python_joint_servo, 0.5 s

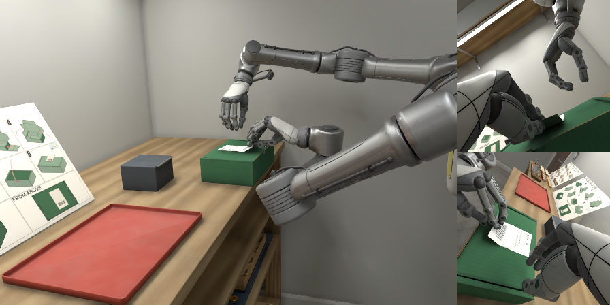R joints 85 40 -62 56 117 -78 -55, 773 -135 982, 0 2 -100, 4 100 2, 22, tips 15 31 134, 25 69 136, 7 70 136, -11 70 131. L joints 57 13 -75 95 -37 -104 94, 667 -57 952, 82 15 -54, -51 -20 -83, 0, tips 17 -39 134, 24 -49 134, 6 -53 135, -11 -51 132. Torso joints 635. Base. Camera 87 921 1226, 55 -79 -26, -83 -56 -4
right.servo_j([1.488, 0.696, -1.075, 0.985, 2.042, -1.359, -0.964])
right.gripper.move(0.022)
right.move_thumb(0.015, 0.031, 0.134)
right.move_index(0.025, 0.069, 0.136)
right.move_middle(0.007, 0.070, 0.136)
right.move_ring(-0.011, 0.070, 0.131)
left.servo_j([0.996, 0.220, -1.311, 1.654, -0.650, -1.810, 1.634])
left.gripper.move(0.000)
left.move_thumb(0.017, -0.039, 0.134)
left.move_index(0.024, -0.049, 0.134)
left.move_middle(0.006, -0.053, 0.135)
left.move_ring(-0.011, -0.051, 0.132)
torso.move(0.635)
base.move(0.000, 0.000, 0.000)

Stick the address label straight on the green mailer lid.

right.servo_j([1.485, 0.662, -1.117, 1.150, 2.008, -1.238, -0.812])
right.move_index(0.025, 0.070, 0.136)
left.servo_j([1.000, 0.196, -1.306, 1.623, -0.651, -1.833, 1.631])
left.move_thumb(0.018, -0.056, 0.128)
left.move_index(0.023, -0.044, 0.131)
left.move_middle(0.006, -0.048, 0.132)
left.move_ring(-0.011, -0.049, 0.131)
